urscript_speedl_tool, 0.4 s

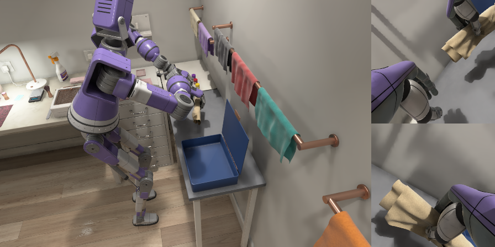R 12 910 1204, 5 99 -10, 100 -6 -7, 5, tips 15 36 123, 20 56 124, 4 58 125, -13 62 121. L -54 915 1408, 26 97 4, -93 24 27, 23, tips 15 -28 124, 21 -66 125, 4 -66 125, -13 -67 122. Base. Camera 1757, -4 65 76, 100 6 0

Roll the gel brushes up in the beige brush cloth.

speedl(in_tool([-0.082, 0.017, 0.004, -0.06, 0.01, -0.09]), a=5) # right
rq_move(255) # right
set_thumb([0.000, 0.000, 0.000]) # right
set_index([0.000, 0.000, 0.000]) # right
set_middle([0.000, 0.000, 0.000]) # right
set_ring([0.000, 0.000, 0.000]) # right
speedl(in_tool([0.000, 0.000, 0.000, 0.00, 0.00, 0.00]), a=5) # left
rq_move(192) # left
set_thumb([0.000, 0.000, 0.000]) # left
set_index([0.000, 0.000, 0.000]) # left
set_middle([0.000, 0.000, 0.000]) # left
set_ring([0.000, 0.000, 0.000]) # left
set_base([0.000, 0.000, 0.000])
